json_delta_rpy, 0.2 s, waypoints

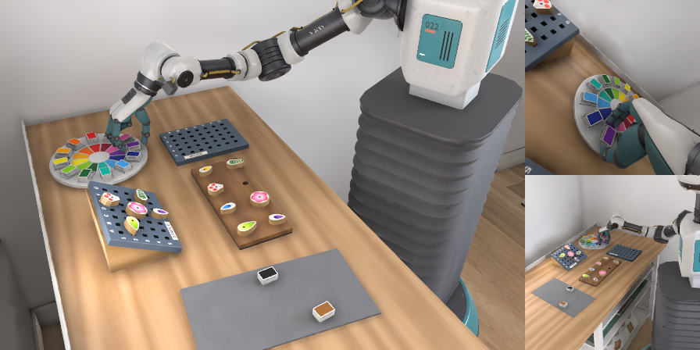R 519 -570 33, 0 -1 -100, 93 -38 0, 42, tips 15 18 124, 24 75 125, 6 75 125, -10 42 60, -22 39 55. Base. Camera 1146 352 703, -63 -51 -58, -63 78 1

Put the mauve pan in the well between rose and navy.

{"arm": {"position": {"x": -0.2, "y": 0.5, "z": 9.3}, "grip": 0.43, "thumb": {"thumb_x": 0.1, "thumb_y": 0.5, "thumb_z": 0.4}, "index": {"index_x": 0.0, "index_y": -0.1, "index_z": -0.1}, "middle": {"middle_x": 0.0, "middle_y": -0.4, "middle_z": 0.4}, "ring": {"ring_x": 0.0, "ring_y": -2.2, "ring_z": 2.7}, "little": {"little_x": 0.0, "little_y": 0.2, "little_z": 1.5}}, "base": {"forward": -0.2, "left": 0.1, "turn_left": 0.0}}
